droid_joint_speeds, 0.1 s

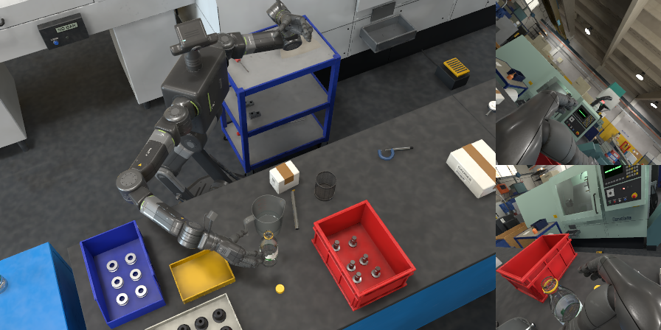R joints 93 97 -89 79 -49 43 -161, 454 -585 189, 47 68 -57, 82 -57 0, 96, tips 15 -9 124, 21 101 126, 4 103 126, -13 103 122, -28 102 104. L joints 72 42 -16 128 67 -56 112, 358 90 524, 7 -99 9, -96 -9 -25, 96, tips 15 12 123, 21 -106 124, 4 -106 125, -13 -107 122, -28 -104 102. Torso joints 385. Camera 752 -1236 1641, -24 53 -81, 93 36 -5

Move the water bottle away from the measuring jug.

[-0.09, -0.07, -0.12, 0.06, 0.10, -0.24, -0.06, 0.00, 0.000, 0.000, 0.000, 0.000, 0.000, 0.000, 0.000, 0.000, 0.000, 0.000, 0.000, 0.000, 0.000, 0.000, 0.000, 0.00, 0.00, 0.00, 0.00, 0.00, 0.00, 0.00, 0.00, 0.000, 0.000, 0.000, 0.000, 0.000, 0.000, 0.000, 0.000, 0.000, 0.000, 0.000, 0.000, 0.000, 0.000, 0.000, 0.000]
